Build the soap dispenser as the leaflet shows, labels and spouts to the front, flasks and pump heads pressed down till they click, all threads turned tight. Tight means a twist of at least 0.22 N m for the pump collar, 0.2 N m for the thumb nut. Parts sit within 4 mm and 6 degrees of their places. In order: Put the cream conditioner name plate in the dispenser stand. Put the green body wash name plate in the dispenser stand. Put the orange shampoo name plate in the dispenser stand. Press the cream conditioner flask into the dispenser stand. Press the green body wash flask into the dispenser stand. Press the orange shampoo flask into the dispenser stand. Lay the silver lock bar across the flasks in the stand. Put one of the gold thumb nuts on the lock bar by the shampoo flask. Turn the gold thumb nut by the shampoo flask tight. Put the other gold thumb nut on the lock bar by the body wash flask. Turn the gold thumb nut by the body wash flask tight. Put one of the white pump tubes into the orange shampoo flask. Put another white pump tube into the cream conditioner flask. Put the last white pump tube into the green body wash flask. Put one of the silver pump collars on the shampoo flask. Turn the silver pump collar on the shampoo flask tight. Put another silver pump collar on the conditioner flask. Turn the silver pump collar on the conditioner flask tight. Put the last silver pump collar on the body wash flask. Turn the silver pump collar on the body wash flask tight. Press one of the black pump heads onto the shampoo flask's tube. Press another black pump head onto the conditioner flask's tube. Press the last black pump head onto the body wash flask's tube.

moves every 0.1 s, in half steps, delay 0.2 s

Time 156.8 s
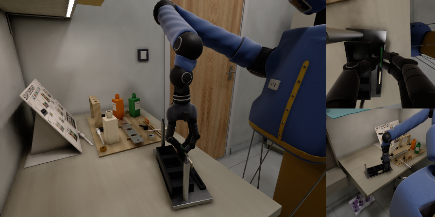C518 R518586398505600501597495524000t500490675i515511677m485510677e503455496

hold
hold
hold
hold
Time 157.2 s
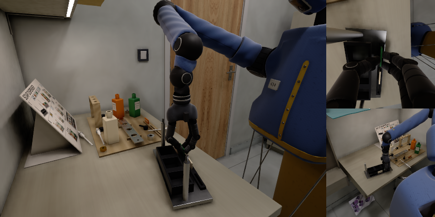C518 R518586398505600501597495524000t500490675i515510677m485510677e503455496

hold
R502494499
R502490499
R502490499
